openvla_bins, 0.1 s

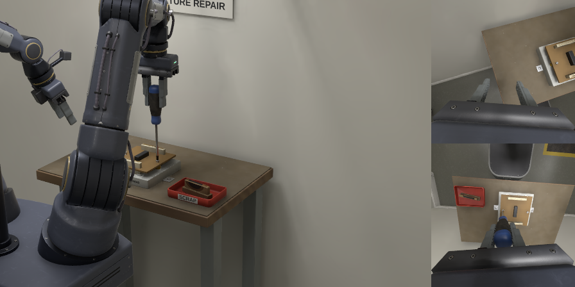R -150 -106 1797, 0 93 37, -93 -14 35, 29. L -409 -74 1963, 34 75 57, 60 29 -74, 58. Base. Camera 769, 0 -93 -37

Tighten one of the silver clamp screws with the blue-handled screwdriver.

128 128 128 128 168 144 0 128 128 128 128 128 128 135 128 128 128
